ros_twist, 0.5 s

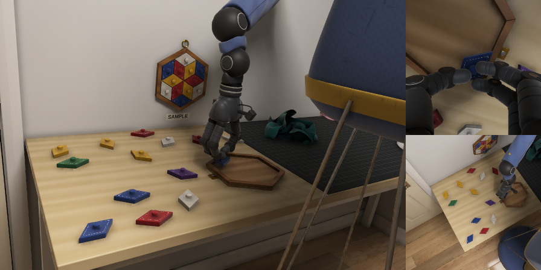R 493 -103 842, 1 0 -100, -2 100 0, 3, tips 0 -15 159, 15 12 160, -15 8 159. Base. Camera -49 601 1216, 62 -71 -34, -72 -69 12

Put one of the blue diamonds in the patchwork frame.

twist: {linear: {x: 0.001, y: 0.004, z: -0.034}, angular: {x: 0.02, y: 0.01, z: -0.06}}
gripper: {position: 0.000}
thumb: {thumb_x: 0.000, thumb_y: 0.000, thumb_z: 0.000}
index: {index_x: 0.000, index_y: 0.000, index_z: 0.000}
middle: {middle_x: 0.000, middle_y: 0.000, middle_z: 0.000}
cmd_vel: {linear: {x: 0.000, y: 0.000}, angular: {z: 0.000}}
